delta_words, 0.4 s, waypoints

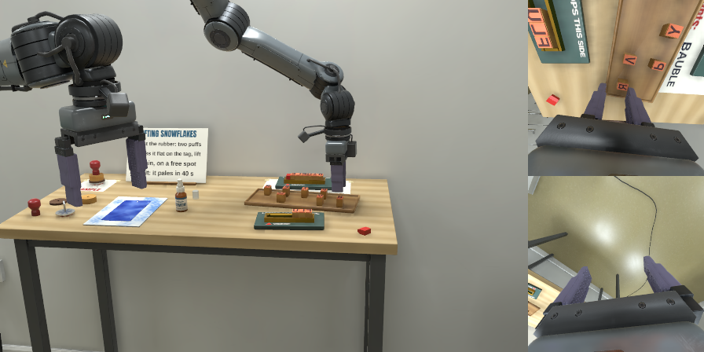R -235 240 772, 1 100 0, -71 1 -70, 94. L 183 438 1382, 3 100 -1, 28 0 96, 36. Base. Camera 507, -1 28 96, 100 3 0

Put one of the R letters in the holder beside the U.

R right 0 L right 13 down 16 away 11 tipaway 1 cw 1 tipleft 2 B500500500
